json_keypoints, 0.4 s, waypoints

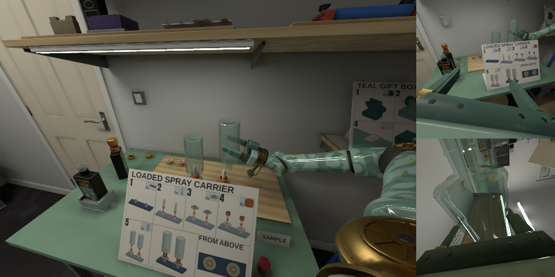R 500 -410 296, 80 54 26, -56 83 0, 84. L 415 230 286, 48 -85 -22, -87 -42 -25, 110. Base. Head -36 28. Camera 152 -54 573, 71 -53 -46, -59 -80 0
{"right": {"points": [404.0, -475.1, 264.8, 529.3, -453.8, 296.0, 471.0, -367.1, 295.9]}, "left": {"points": [357.7, 332.5, 312.9, 358.3, 202.9, 270.4, 471.6, 258.0, 302.6]}, "base": [0.0, 0.0, 0.000], "head": [-0.636, 0.480]}

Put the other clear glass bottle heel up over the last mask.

{"right": {"points": [415.1, -466.9, 238.0, 536.1, -443.2, 276.3, 482.9, -363.9, 276.3]}, "left": {"points": [357.2, 332.5, 312.9, 357.8, 202.8, 270.5, 471.0, 258.0, 302.8]}}
